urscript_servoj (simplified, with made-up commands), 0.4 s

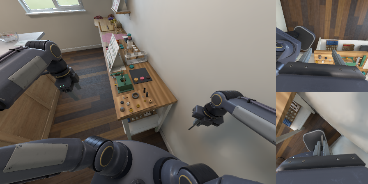R joints -21 -3 -17 122 -23 65 28, 316 -249 158, 0 0 -100, -22 -98 0, 7. L joints -3 -15 -20 98 -24 90 103, 271 407 282, 0 -1 -100, 87 50 -1, 70. Torso joints 498. Base. Camera 46 18 658, 63 16 -76, 24 -97 0
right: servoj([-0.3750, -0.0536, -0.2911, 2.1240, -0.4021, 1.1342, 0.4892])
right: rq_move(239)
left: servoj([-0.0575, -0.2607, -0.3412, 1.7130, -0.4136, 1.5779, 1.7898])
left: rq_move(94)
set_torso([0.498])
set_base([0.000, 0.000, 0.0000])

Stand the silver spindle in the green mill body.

right: servoj([-0.3765, -0.0542, -0.2892, 2.1243, -0.4030, 1.1355, 0.4926])
right: rq_move(255)
left: servoj([-0.0569, -0.2604, -0.3436, 1.7123, -0.4128, 1.5772, 1.7868])
set_base([-0.014, 0.078, -0.1227])
